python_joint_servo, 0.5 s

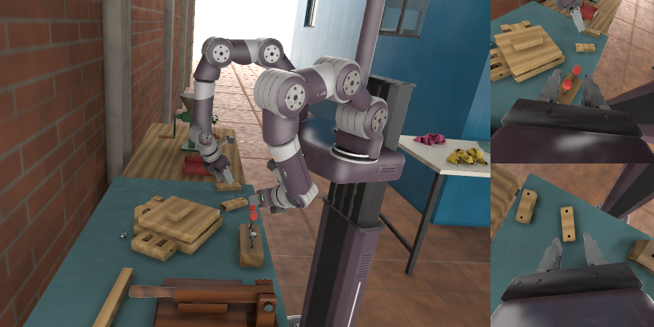R joints 2 47 35 98 -23 34 -4, 259 -245 142, -52 -19 -83, -39 92 3, 43. L joints 15 55 33 124 -81 -59 143, 245 45 201, 6 -86 -51, -100 -8 1, 44. Torso joints 878. Base. Camera 687 936 683, -37 -86 -35, -93 35 10
right.servo_j([0.042, 0.814, 0.613, 1.708, -0.393, 0.596, -0.065])
right.gripper.move(0.043)
left.servo_j([0.268, 0.960, 0.574, 2.168, -1.413, -1.022, 2.494])
left.gripper.move(0.044)
torso.move(0.878)
base.move(0.000, 0.000, 0.000)

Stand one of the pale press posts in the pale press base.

right.servo_j([0.147, 1.068, 0.694, 1.519, -0.575, 0.568, 0.105])
left.servo_j([0.269, 0.961, 0.575, 2.168, -1.414, -1.022, 2.493])
